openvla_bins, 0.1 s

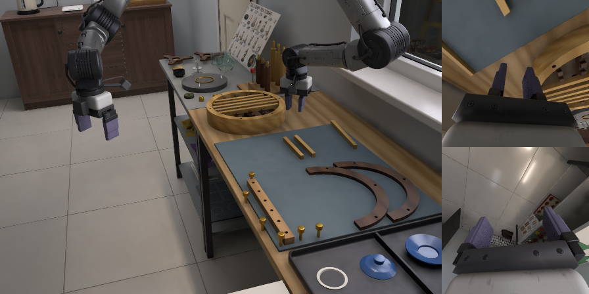R -321 -46 1132, 4 88 46, 83 23 -51, 94. L 254 -140 1483, 4 88 47, -90 -17 40, 32. Base. Camera 669, -4 -88 -46

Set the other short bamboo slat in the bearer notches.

128 128 128 128 128 128 255 143 132 118 128 116 122 86 128 128 128
